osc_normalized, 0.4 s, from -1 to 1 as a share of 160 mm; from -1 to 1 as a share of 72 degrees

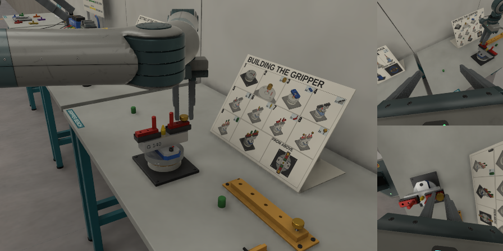R 669 -152 952, 0 0 -100, 92 -38 0, 29. L 481 332 1194, 71 -24 -66, -36 -93 -4, 128. Base. Camera 229 -941 1353, 45 78 -43, 87 -50 0

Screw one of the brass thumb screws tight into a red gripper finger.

[0.001, -0.006, 0.001, -0.001, 0.000, 0.671, 0.55, 0.000, 0.000, 0.000, 0.000, 0.000, 0.000, -1.00, 0.000, 0.000, 0.000]
